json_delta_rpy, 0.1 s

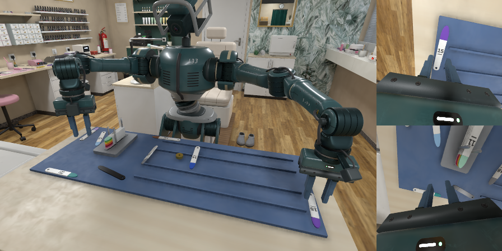R 554 -208 114, 0 0 -100, -49 87 0, 30. L 580 511 46, -1 0 -100, -7 -100 0, 30. Base. Camera 1073 310 442, -87 -25 -43, -27 96 0

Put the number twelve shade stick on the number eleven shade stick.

{"right": {"position": {"x": 8.9, "y": -3.7, "z": -3.2}, "rotation": {"roll": 0.1, "pitch": -0.1, "yaw": -10.7}}}
